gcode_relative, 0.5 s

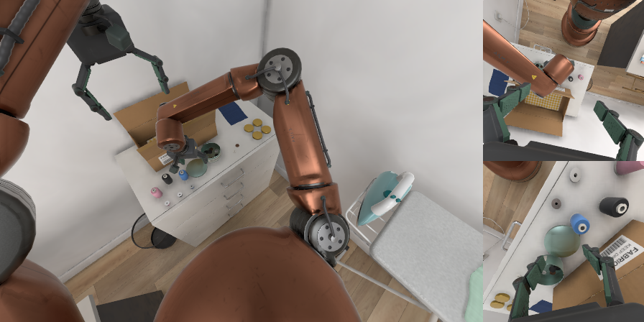R 599 -150 915, 21 -18 -96, 61 79 -1, 89. L 585 -77 1275, 0 0 -100, 0 100 0, 138. Camera 145 -44 1567, 41 -35 -84, -65 -76 0

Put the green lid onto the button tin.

T1 G91 G1 X0.4 Y0.2 Z-1.9 A0.2 B0.4 C0.2 S119.5
T2 G91 G1 X0.1 Y0.2 Z0.0
